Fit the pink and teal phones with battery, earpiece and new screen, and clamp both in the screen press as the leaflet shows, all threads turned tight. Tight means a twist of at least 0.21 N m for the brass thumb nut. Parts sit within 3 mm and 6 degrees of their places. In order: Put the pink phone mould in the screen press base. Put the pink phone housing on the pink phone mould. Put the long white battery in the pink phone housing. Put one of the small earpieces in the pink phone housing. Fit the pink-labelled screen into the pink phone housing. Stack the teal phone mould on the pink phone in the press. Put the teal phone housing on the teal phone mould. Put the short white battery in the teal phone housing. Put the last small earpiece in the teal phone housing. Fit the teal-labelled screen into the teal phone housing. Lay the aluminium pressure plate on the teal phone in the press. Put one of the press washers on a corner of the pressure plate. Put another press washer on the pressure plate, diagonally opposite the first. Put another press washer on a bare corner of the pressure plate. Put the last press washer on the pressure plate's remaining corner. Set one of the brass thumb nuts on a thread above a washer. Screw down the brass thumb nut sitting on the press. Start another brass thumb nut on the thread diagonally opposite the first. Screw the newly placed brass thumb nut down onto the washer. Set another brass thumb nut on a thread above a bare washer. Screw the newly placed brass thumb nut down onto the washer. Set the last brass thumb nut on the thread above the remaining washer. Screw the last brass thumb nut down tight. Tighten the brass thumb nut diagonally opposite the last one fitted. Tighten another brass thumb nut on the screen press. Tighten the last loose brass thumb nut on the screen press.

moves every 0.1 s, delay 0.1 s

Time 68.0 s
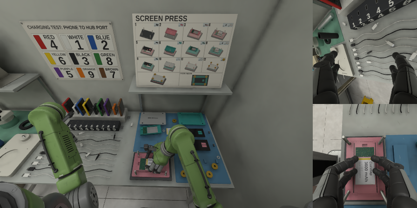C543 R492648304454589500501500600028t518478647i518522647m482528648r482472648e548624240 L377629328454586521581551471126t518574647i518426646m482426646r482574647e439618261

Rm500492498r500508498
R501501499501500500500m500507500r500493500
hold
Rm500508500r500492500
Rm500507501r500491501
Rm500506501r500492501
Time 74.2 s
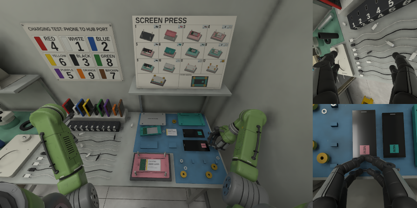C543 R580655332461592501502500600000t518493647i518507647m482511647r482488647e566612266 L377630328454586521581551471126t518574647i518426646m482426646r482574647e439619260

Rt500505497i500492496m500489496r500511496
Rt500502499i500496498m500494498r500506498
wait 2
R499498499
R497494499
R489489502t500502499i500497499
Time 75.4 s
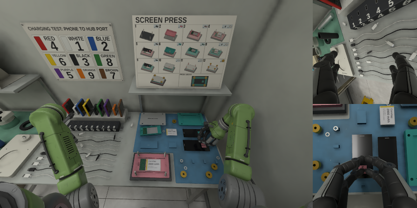C543 R559646335460591501502500600000t518493646i518506646m482509647r482490647e559609264 L377630328454586521581551471126t518574647i518426646m482426646r482574647e439619260

R443484494
R444485490500500502500i500496498
R444485486
R445485483
R445486480
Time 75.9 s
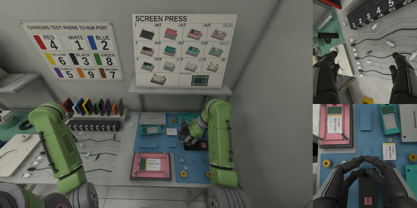C543 R529638329458591501502499600000t518493646i518506646m482509647r482490647e551612258 L377629328454586521581551471126t518574647i518426646m482426646r482574647e439619260

R446487478
R446491476
R446494475i500497499
R447499475500500500500
R447503474
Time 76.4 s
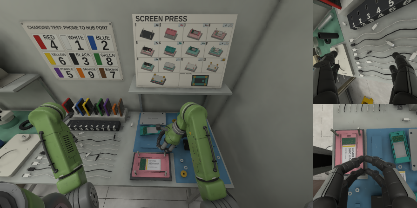C543 R501634317459591502502499600000t518493646i518506646m482509647r482490647e545615252 L377629328454586521581551471126t518574647i518426646m482426646r482574647e439619260

R447508474499500500500
R450513475499500499500
R456518478i500496499
R464519483
R478516489
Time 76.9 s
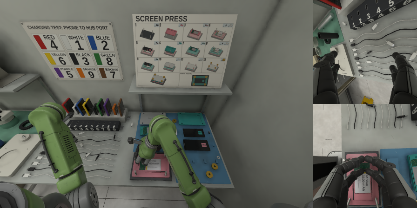C543 R476642306461592501502500600000t518493646i518506646m482509647r482490647e540621250 L377629328454586521581551471126t518574647i518426646m482426646r482574647e439619260

R491511495501500500500i500496498
R498507498
R500503499
Rt500503499
Rt500502499i500497499
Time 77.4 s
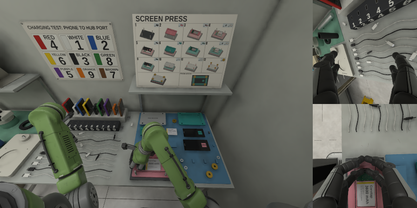C543 R473645304461592501502500600000t518493646i518506646m482509647r482490647e540623250 L377629328454586521581551471126t518574647i518426646m482426646r482574647e439619260

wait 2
R501500500499500500500
R501502500498500500500
R501503500497499500500t500503499i500496498
R501504500497499500500
R501504500498500500500
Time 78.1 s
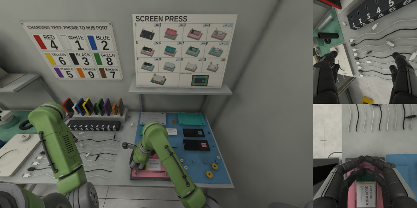C543 R473646305461592497502503600000t518493646i518506646m482509647r482490647e539623251 L377629328454586521581551471126t518574647i518426646m482426646r482574647e439619260

R502504499
Rt500502499i500497499
R501501499
hold
hold
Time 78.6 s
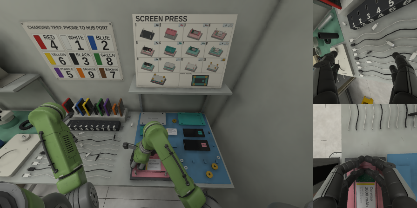C543 R474648305461592497502504600000t518493646i518506646m482509647r482490647e540623251 L377629328454586521581551471126t518574647i518426646m482426646r482574647e439619260

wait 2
R500499498
R500500498t500503499i500496498
R501501499
R501501500
R501500501
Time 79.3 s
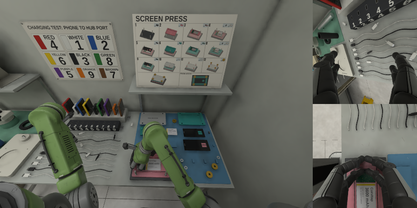C543 R473648305461592497502504600000t518493646i518506646m482509647r482490647e540624251 L377629328454586521581551471126t518574647i518426646m482426646r482574647e439619260

Rt500502499i500497499
hold
R500500498502500500500
R501501498504500500500
R501501498
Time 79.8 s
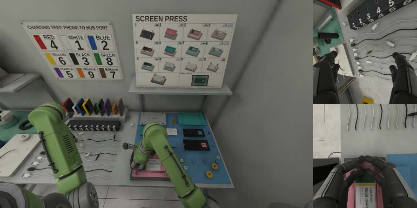C543 R473649305461592499502502600000t518493646i518506646m482509647r482490647e540624250 L377629328454586521581551471126t518574647i518426646m482426646r482574647e439619260

R501500498502500500500
R500500498
hold
Ri500496498
hold
Rm500503499r500497499e499507501
hold
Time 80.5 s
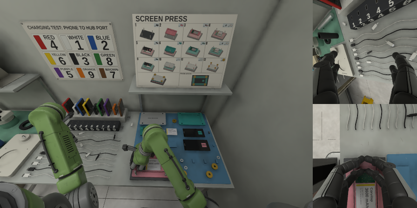C543 R473649305461592501502500600000t518493646i518506646m482509647r482490647e540625249 L377629328454586521581551471126t518574647i518426646m482426646r482574647e439619260

Rt500503499
Rm500504500r500495501
Rm500505501r500497501
hold
Rr500497501
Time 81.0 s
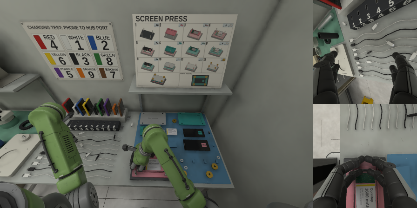C543 R473649304461592501502500600000t518493646i518506646m482514646r482486646e540626250 L377629328454586521581551471126t518574647i518426646m482426646r482574647e439619260

Rm500502501
Rm500503501
Rm500504501
hold
Rm500504501r500499501
Rm500503501
R501499500t500502499i500497499m500501501
R503495500t500501500i500499500r500500499e499502502 Le500499500
R507489501t500499500i500501500m500499500
R517481504501500502500t500493500i500507500m500503499r500496499
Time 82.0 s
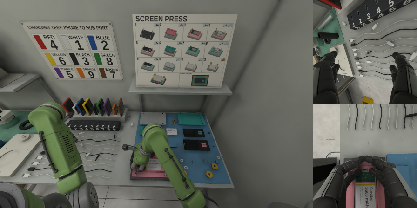C543 R474647305461592501502500600000t518493646i518507646m482518648r482484647e540625250 L377629328454586521581551471126t518574647i518426646m482426646r482574647e439618260

R530477508500500504500t500487500i500513500m500508499r500490500
R541477512500500505500t500483500i500518500m500514499r500485500
R548480515500500506500t500482500i500520500m500517499r500482500
R551485517500500506500t500482500i500520500m500519500r500482500
R552491519500500505500t500487500m500512500r500488500e509489501
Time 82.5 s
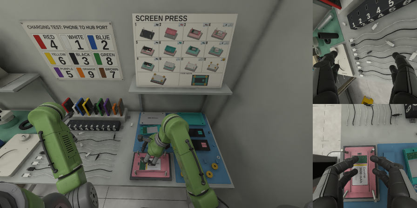C543 R492636311453588502502499600038t518473646i518526646m482532646r482468646e546619248 L377629328454586521581551471126t518574647i518426646m482426646r482574647e439618260

R552497520500500504500m500505500r500495500e508492506
R552502521500500503500m500499500r500501500e508493509 Le499502501
R552508520500500502500m500497500e508494512
R552511519500500501500e509494513 Le500502501
R553512518500500500500
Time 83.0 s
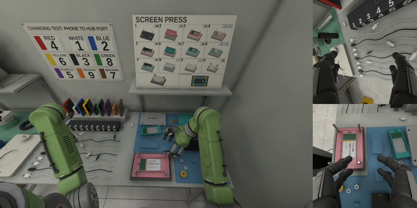C543 R519638322447585501502500600058t518463646i518537646m482539647r482461646e550617252 L377630328454586521581551471126t518574647i518426646m482426646r482574647e439620260

R552513517r500501500
R552513516500500498500
R552513515
R547513512500500497500
R538513508
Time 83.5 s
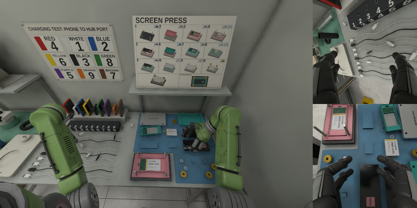C543 R546645331448585500502501600058t518463646i518537646m482538647r482462647e557612261 L377630328454586521581551471126t518574647i518426646m482426646r482574647e439620260

R523511504501500498500
R510509501
R503505500
R501502500500500499500
hold
